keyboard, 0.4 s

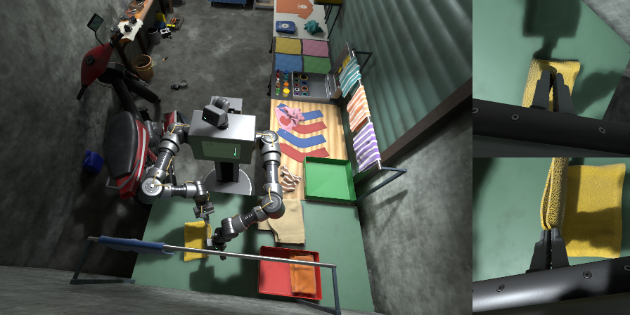R -145 1350 302, 15 85 -51, -94 -5 -35, 4. L -126 1352 136, -40 86 -31, -90 -44 -4, 7. Base. Camera 2278, 2 88 48, 100 -2 0

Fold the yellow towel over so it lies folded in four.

R> x3
